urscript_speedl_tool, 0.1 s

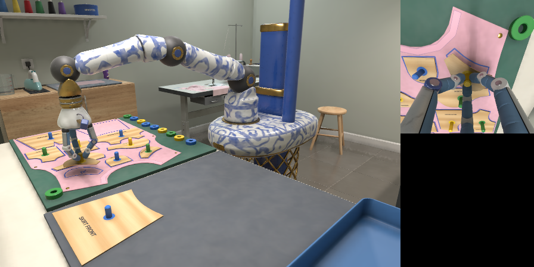R -372 313 769, -1 100 1, -98 -1 -18, 9, tips 0 -13 146, 11 6 146, -11 6 146. Base. Camera 386, -1 32 95, 100 3 0

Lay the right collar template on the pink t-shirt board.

speedl(in_tool([0.000, 0.000, 0.000, 0.00, 0.00, 0.00]), a=5)
rq_move(255)
set_thumb([0.000, 0.000, 0.000])
set_index([0.000, 0.000, 0.000])
set_middle([0.000, 0.000, 0.000])
set_base([0.000, 0.000, 0.00])
